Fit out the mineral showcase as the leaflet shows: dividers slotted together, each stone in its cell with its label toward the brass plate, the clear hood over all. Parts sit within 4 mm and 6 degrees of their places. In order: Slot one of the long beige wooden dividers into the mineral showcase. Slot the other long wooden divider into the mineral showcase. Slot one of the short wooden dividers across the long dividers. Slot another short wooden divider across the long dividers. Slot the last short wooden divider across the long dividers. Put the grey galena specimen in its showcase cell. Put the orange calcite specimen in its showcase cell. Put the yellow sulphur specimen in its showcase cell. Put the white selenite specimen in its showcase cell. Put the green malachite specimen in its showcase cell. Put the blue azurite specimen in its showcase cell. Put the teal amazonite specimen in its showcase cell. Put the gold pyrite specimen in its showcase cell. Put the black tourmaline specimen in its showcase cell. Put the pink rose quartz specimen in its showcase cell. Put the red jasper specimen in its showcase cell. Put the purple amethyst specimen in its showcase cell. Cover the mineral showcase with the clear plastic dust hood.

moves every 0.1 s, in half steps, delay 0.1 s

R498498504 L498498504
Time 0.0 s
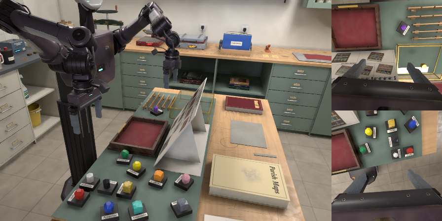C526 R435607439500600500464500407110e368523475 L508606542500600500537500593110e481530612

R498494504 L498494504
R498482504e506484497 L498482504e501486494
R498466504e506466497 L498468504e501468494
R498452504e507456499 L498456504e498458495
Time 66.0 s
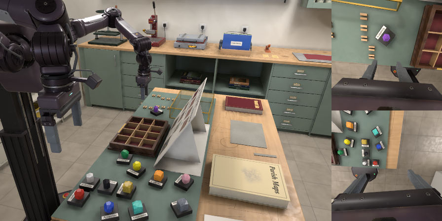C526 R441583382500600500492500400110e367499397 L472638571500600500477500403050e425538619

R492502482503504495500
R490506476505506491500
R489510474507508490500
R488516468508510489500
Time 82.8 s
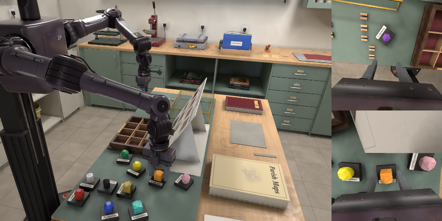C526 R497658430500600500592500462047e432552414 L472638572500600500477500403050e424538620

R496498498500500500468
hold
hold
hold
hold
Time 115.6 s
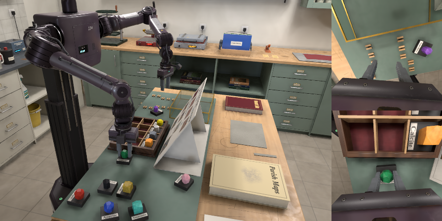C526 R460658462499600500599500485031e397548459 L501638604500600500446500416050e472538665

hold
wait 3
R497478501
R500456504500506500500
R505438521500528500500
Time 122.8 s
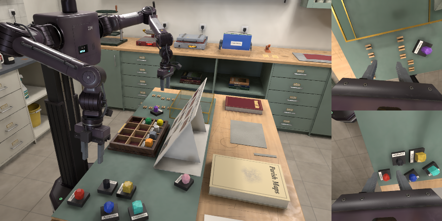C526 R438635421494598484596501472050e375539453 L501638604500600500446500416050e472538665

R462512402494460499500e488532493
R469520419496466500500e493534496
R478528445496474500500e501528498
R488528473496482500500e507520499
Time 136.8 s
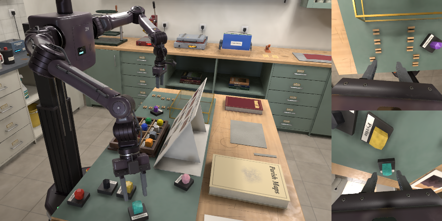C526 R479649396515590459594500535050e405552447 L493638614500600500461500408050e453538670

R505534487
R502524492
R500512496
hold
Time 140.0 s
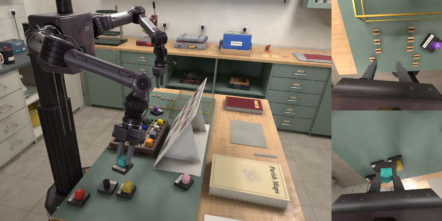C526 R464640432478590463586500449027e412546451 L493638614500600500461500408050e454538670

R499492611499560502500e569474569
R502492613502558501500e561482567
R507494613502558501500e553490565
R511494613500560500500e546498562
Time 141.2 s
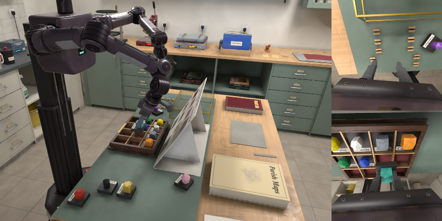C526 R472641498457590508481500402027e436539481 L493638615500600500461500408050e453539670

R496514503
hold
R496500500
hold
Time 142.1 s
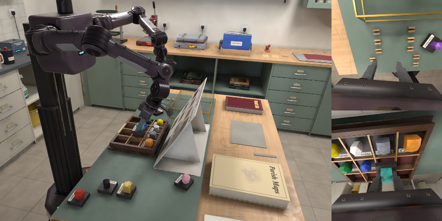C526 R472644499457590511476500403027e436543481 L493638614500600500461500408050e453539670

hold
hold
R496508500499500497500
R495518502
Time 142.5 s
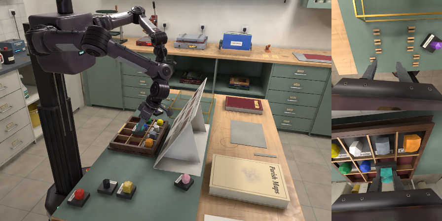C526 R472645499457590511476500403027e436543481 L493638614500600500461500408050e453539670

R495524502
R497526501
R498526499
R498524499
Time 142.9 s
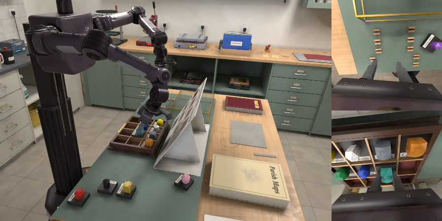C526 R472651499458590510476500403027e437546481 L493638614500600500461500408050e453539670

R496518500
R495510497
R496502498
hold
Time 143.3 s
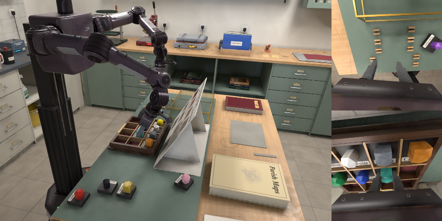C526 R472654499458590510476500403027e437549482 L493638614500600500461500408050e453539670

hold
R496500498500500500510
R496500498501500498505
hold
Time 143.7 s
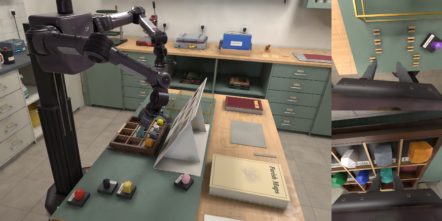C526 R472654499458590510476500403027e437550482 L493638614500600500461500408050e453539670

hold
R498496499
R504482497
R514460496500500500518
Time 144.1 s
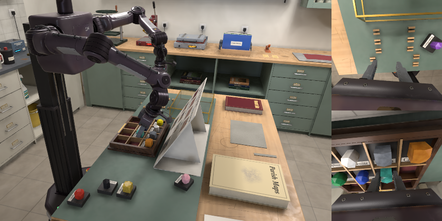C526 R472653499458590511476500403032e437549481 L493638614500600500461500408050e453539670

R528432490499500497500
R537414482498500492500
R532418454497500489500e493448501
R517436423498500487500
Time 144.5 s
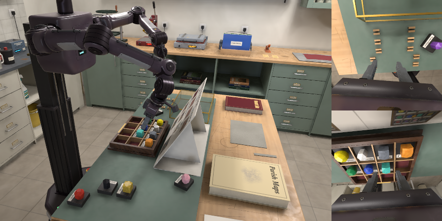C526 R480638496462592509476500403050e437542483 L493638615500600500461500408050e453539670

R501462398497500485500
R487488386495500484500
R479506384496500486500
R476514385496500486500
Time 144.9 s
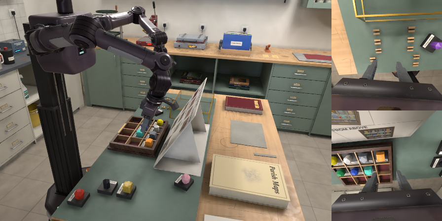C526 R480632473473596507476500403050e430534472 L493638614500600500461500408050e453539670

R475514386495500484500
R474514388495500484500e454522446
R475516386495500484500e459526455
R475518386495502484500e462532461
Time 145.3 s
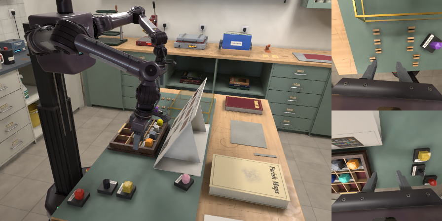C526 R475635447484599504476500403050e419536459 L493638614500600500461500408050e453539670

R476516389495500484500e465540465
R476518394496500486500e471538473
R479524413495500488500e486536488
R486530438497500489500e491536491
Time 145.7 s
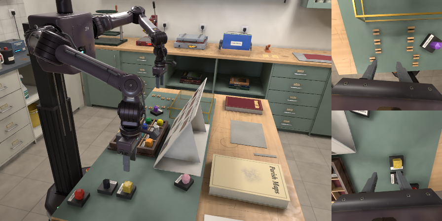C526 R470640422495600502476500403050e410543450 L493638614500600500461500408050e454539670

R491528466498500492500e496534498
R497524489498500495500
R498512499
hold
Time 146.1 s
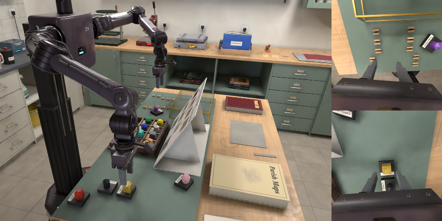C526 R469646415500600501476501403050e407549448 L493638614500600500461500408050e453539670

R498498504
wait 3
R498496504
R499496506
hold
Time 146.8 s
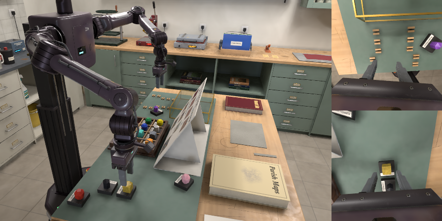C526 R470646415500600500476500403050e407549448 L493638614500600500461500408050e453539670

hold
hold
R496518500
R496536500497502501500
R497542501
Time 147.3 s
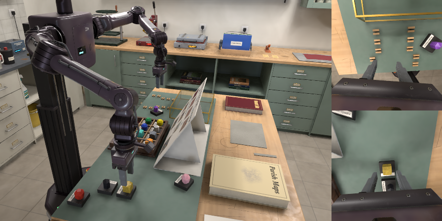C526 R469648415500600500476500403050e407550448 L493638614500600500461500408050e453539670

R496540503500500500500
R496528503
R498514504
hold
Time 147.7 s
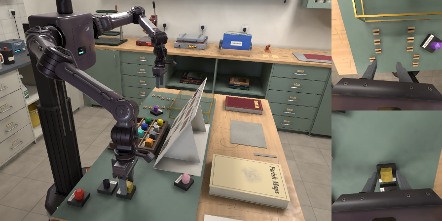C526 R469657415500600500475500403050e409555450 L493638614500600500461500408050e453539670

R496500503
R496498503500500500460
R496498503500500500460
R496498503500500500460
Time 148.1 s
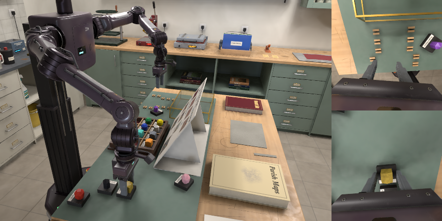C526 R469657415500600500476500403050e410556450 L493638614500600500461500408050e453539670

hold
R496498503500500500464
hold
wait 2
R496478503
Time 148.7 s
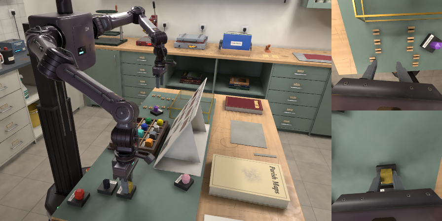C526 R469658415500600500476500403027e410556450 L493638614500600500461500408050e453539670

R497458510
R498448542
R496448578
R496458603
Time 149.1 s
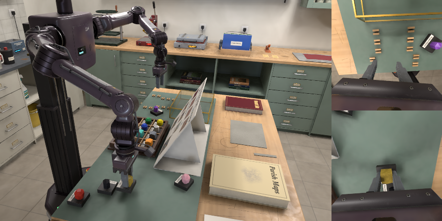C526 R470651419500600500476500403027e406551448 L493638614500600500461500408050e453539670

R497472614e487480495
R498480617
R498482617
R497482614
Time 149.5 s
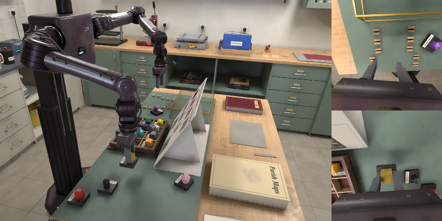C526 R469644443500600499476499403027e400547445 L493638614500600500461500408050e453539670

R496482616
R497482614500500500500e531494514
R498486608e540490522
R499502590
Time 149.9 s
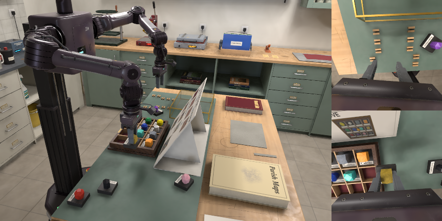C526 R469640469500600499475499403027e403546446 L493638614500600500461500408050e454538670

R496518566
R498522538
R498522512
R497514501
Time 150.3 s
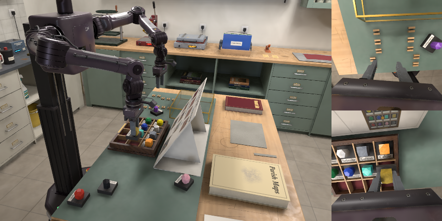C526 R469643484500600499475499403027e409547450 L493638614500600500461500408050e454539670

hold
hold
hold
hold
hold
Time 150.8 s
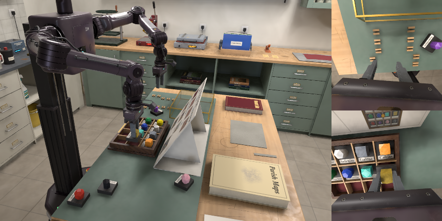C526 R469645484500600500475500403027e409548450 L493638614500600500461500408050e453539670

R498498499
R497498496
hold
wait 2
R499508502
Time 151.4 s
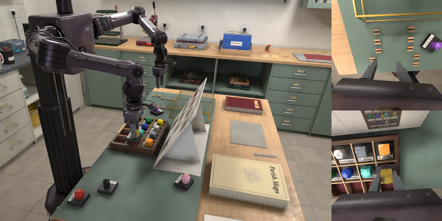C526 R469645484500600500475500403027e409548450 L493638614500600500461500408050e453539670

R499518502
R499524502
R499526502
R497528501
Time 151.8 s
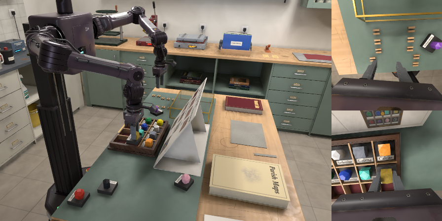C526 R469649484500600500475499403027e410550450 L493638614500600500461500408050e453539670

R496524498
R498516499
R497508501
R497502501
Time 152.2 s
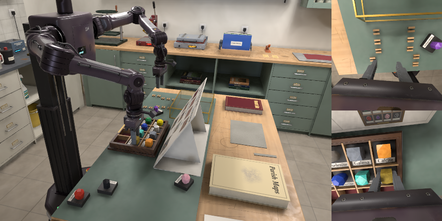C526 R469654484500600500475500403027e411552451 L493638614500600500461500408050e453539670

hold
hold
R497502501500500500510
R497502501500500500505
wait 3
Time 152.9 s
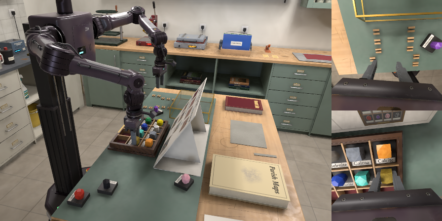C526 R469655484500600500475500403030e411553451 L493638614500600500461500408050e454539670

hold
R497486501
R497464501
R497436494500500500518e493466496
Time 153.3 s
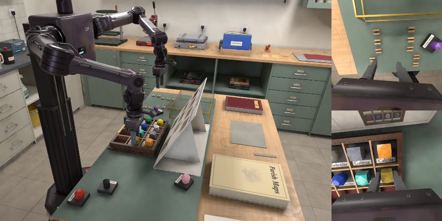C526 R469653484500600500475500403032e411552451 L493638614500600500461500408050e454539670

R494408485e482454490
R484412457e466450484
R472448417e449464477
R465480388e441486475
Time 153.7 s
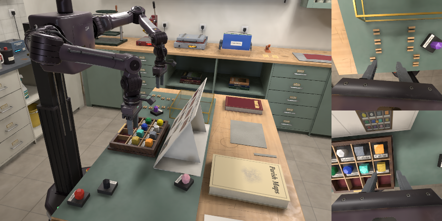C526 R467636477500600500476500403050e405543448 L493638615500600500461500408050e454538670

R462500377
R462508377
R463510380
R464510382
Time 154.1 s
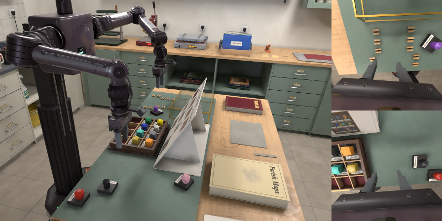C526 R459636450500600500475500403050e391543442 L493638614500600500461500408050e453539670

R463510384
R465514397
R472522414
R481528442
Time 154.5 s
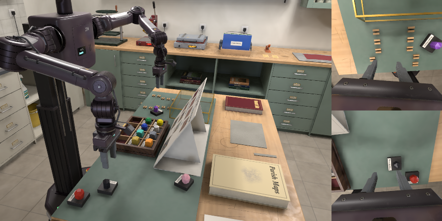C526 R452639425500600500475500403050e384546440 L493638614500600500461500408050e453539670

R490528472
R498520492
hold
hold
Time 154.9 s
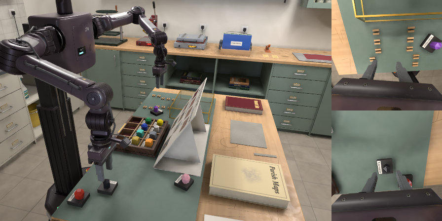C526 R450645418499600500475500403050e385548440 L493638614500600500461500408050e453539670

hold
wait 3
R498498504
hold
R498498504
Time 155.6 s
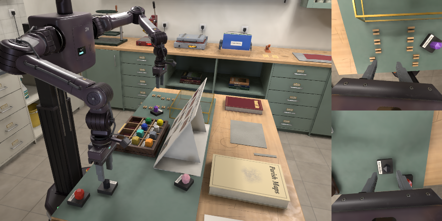C526 R450645419500600500475500403050e384548440 L493638614500600500461500408050e453539670

hold
hold
R497518501501498498500
R497536501e517504502
R497542501
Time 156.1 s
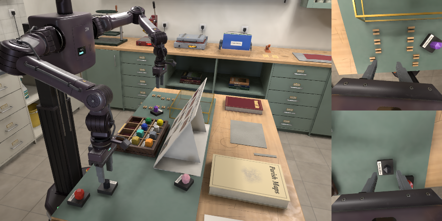C526 R450648419500600500476500403050e385548440 L493638614500600500461500408050e453539670

R499540502
R497530501
R499514502
hold
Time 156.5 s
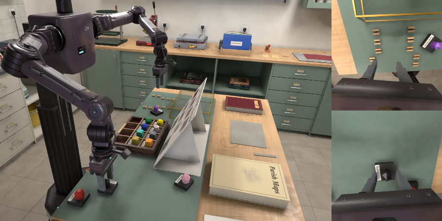C526 R450656418500600500476500403050e388550440 L493638614500600500461500408050e454538670

hold
R496496503500500500460
R497498501500500500460
R499498502500500500460
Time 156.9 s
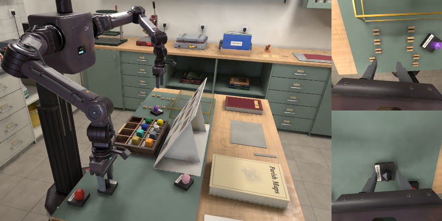C526 R450656419500600500476500403050e388551440 L493638614500600500461500408050e454538670

hold
R496498503500500500464
hold
hold
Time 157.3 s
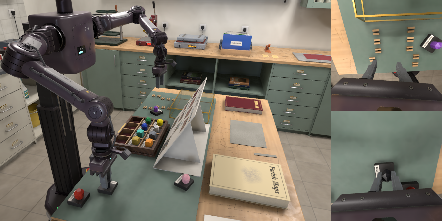C526 R450656419500600500476500403022e388551440 L493638614500600500461500408050e454538670

R499498502
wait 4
R498480504498496499500
R498462508498490499500
R500450534500472500500
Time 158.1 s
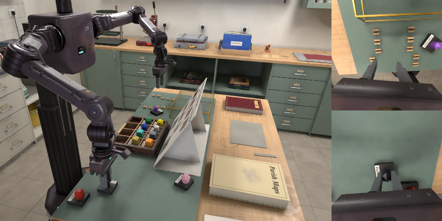C526 R450655419500600500477500403022e387550440 L493638614500600500461500408050e454538670

R500450564502454501500
R502460585500444500500
R505474596500442500500
R505482600500442500500e511486504
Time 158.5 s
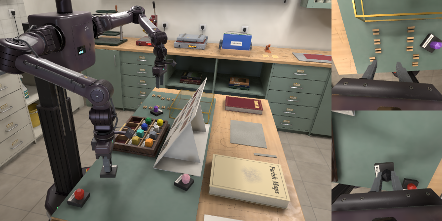C526 R451645431501600500509500400022e382547439 L493638614500600500461500408050e454538670

R505484600502440501500e518482505
R505482600502440501500
R503482599500442500500
R503484599500442500500
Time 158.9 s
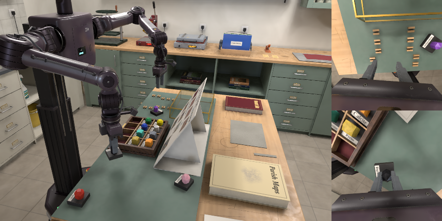C526 R452642453500600500553500415022e385544440 L493638614500600500461500408050e453539670

R503484599502442501500
R504486598502442501500e550484516
R503490590500446500500e553484520
R502506576500454500500e550490521
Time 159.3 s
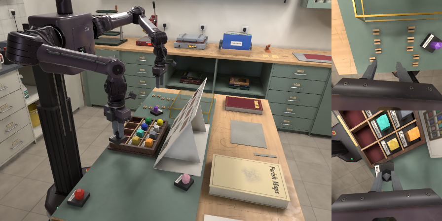C526 R453638475500600500585501447022e393541443 L493638614500600500461500408050e454539670

R502518556500464500500e546500520
R500522530501476498500e529502514
R499522511503486499500e515508506
R497514501
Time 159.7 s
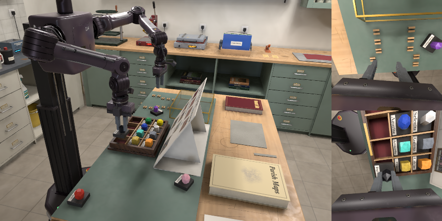C526 R454642488500600500596500473022e402540446 L493638614500600500461500408050e454539670

hold
hold
R497496501498500499500
hold
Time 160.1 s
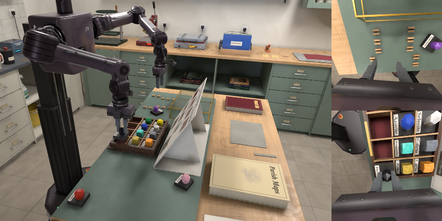C526 R454644488499600501597501475022e402541446 L493638614500600500461500408050e454539670

hold
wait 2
R498500499
hold
R496498498
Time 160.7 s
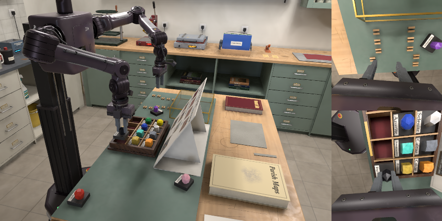C526 R454644488500600500597500475022e402541446 L493638614500600500461500408050e454539670

hold
hold
hold
R499508502
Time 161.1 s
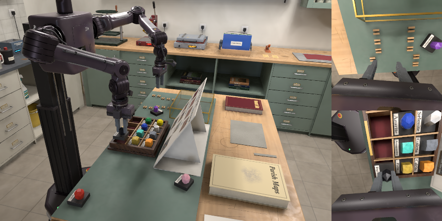C526 R454644487500600500597500475022e402541446 L493638614500600500461500408050e454539670

R499518502501498498500
R499524502
R498528499
R497528501
